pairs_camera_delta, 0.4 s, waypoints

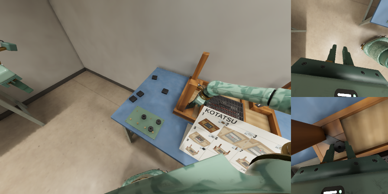R 334 52 697, -19 49 85, 65 -59 48, 33. L -493 -37 399, -10 48 87, 87 47 -16, 21. Base. Head -15 50. Camera 641, 0 -64 -77

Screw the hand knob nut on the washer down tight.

R: position x=+1 y=+1 z=+0 rotation rx=-0.7 ry=-6.2 rz=-7.6 grip=+12 | L: position x=+0 y=+0 z=+0 | base forward=+0 left=+0 turn_left=+0.0
